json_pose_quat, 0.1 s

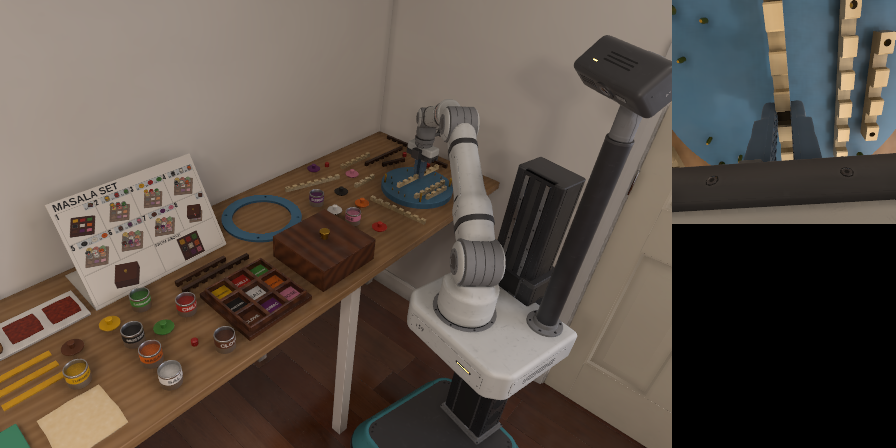R -309 -586 928, 0 0 -100, -13 99 0, 11. Base. Camera 916 570 1859, -48 -66 -58, -82 57 5
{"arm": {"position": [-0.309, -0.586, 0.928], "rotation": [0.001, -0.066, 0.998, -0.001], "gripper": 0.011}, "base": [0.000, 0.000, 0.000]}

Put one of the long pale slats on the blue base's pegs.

{"arm": {"position": [-0.310, -0.587, 0.912], "rotation": [0.000, -0.066, 0.998, -0.001], "gripper": 0.000}}
